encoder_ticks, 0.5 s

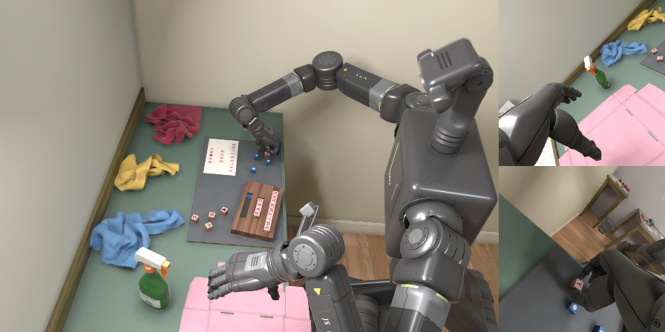R joints 88 42 -104 78 100 -105 -161, 433 -318 30, 0 0 -100, -96 -30 0, 13, tips 15 27 124, 15 66 126, 7 43 74, -10 41 66, -22 39 59. L joints 35 68 6 132 73 -103 37, 377 349 276, 0 0 -100, -100 0 0, 96, tips 15 12 123, 21 -106 124, 4 -106 125, -13 -107 122, -28 -104 102. Torso joints 239. Base. Camera 337 762 1014, 10 -71 -70, -97 -22 8
3045,2529,866,2940,3191,850,220,13,15,27,124,15,66,126,7,43,74,-10,41,66,-22,39,59,2450,2824,2116,3548,2876,872,2474,96,15,12,123,21,-106,124,4,-106,125,-13,-107,122,-28,-104,102,239,0,0,2048

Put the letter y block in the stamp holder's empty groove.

3044,2530,866,2940,3190,851,220,7,15,30,125,16,60,126,7,43,73,-10,41,66,-22,40,59,2450,2824,2116,3548,2876,872,2474,96,15,12,123,21,-106,124,4,-106,125,-13,-107,122,-28,-104,102,239,0,0,2048
